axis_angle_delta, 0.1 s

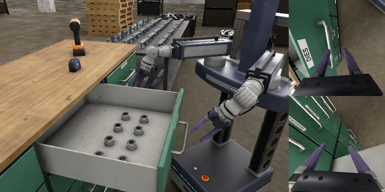R 535 -309 58, 39 -11 -91, 2 99 -11, 80. L 536 236 81, 41 -41 -82, -58 58 -58, 45. Camera 1062 728 636, -43 -77 -48, -87 49 0

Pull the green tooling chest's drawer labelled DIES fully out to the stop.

right position: 0.0 0.0 0.0; rotation: 0.28 0.96 -0.04 0.1
left position: -2.9 3.0 0.0; rotation: 0.84 0.54 0.02 0.4; gripper: 8.0
